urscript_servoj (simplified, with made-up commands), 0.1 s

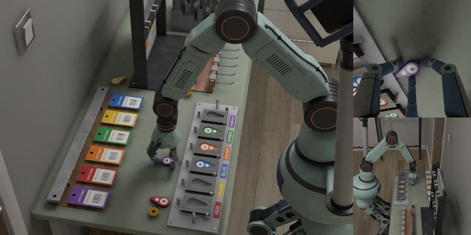R joints -4 30 115 -2 25 53, 417 34 816, 0 0 -100, 67 -74 0, 44, tips 0 -30 147, 26 15 147, -26 15 147. Torso joints 255. Base. Camera 163 1198 2121, 14 -72 -68, -98 -18 0
servoj([-0.0758, 0.5319, 2.0150, -0.0265, 0.4373, 0.9311])
rq_move(176)
set_thumb([0.000, -0.030, 0.147])
set_index([0.026, 0.015, 0.147])
set_middle([-0.026, 0.015, 0.147])
set_torso([0.255])
set_base([0.000, 0.000, 0.0000])

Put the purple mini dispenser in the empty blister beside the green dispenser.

rq_move(196)
set_thumb([0.000, -0.024, 0.147])
set_index([0.019, 0.011, 0.147])
set_middle([-0.021, 0.012, 0.147])
